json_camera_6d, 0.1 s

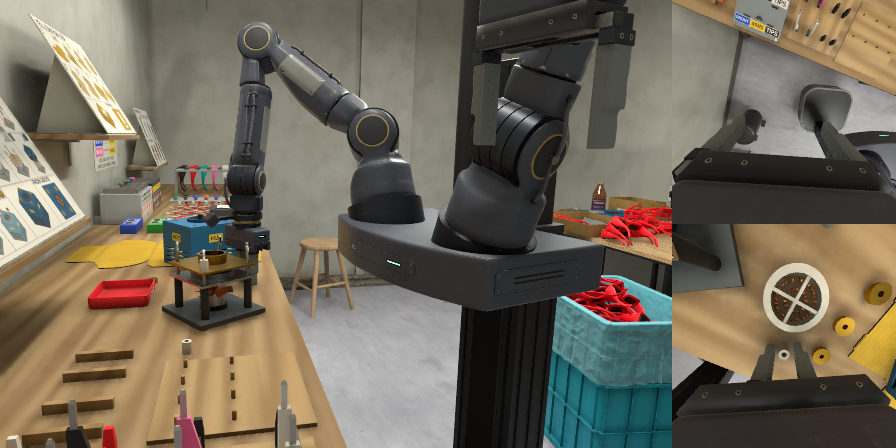R -201 124 1141, -2 98 17, -72 -13 69, 27. L 171 -78 429, -2 98 17, -47 -16 87, 110. Base. Camera 337, 2 -98 -17
{"right": {"position": [-0.201, 0.124, 1.141], "rotation": [-0.698, 0.113, -0.707, -0.716, -0.134, 0.685], "gripper": 0.027}, "left": {"position": [0.171, -0.078, 0.429], "rotation": [-0.884, 0.067, -0.463, -0.467, -0.160, 0.870], "gripper": 0.110}, "base": [0.000, 0.000, 0.000]}

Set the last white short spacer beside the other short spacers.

{"right": {"position": [-0.200, 0.109, 1.138], "rotation": [-0.697, 0.113, -0.708, -0.716, -0.133, 0.685], "gripper": 0.027}, "left": {"position": [0.171, -0.078, 0.428], "rotation": [-0.884, 0.066, -0.463, -0.467, -0.160, 0.870], "gripper": 0.110}, "base": [0.000, 0.000, 0.000]}
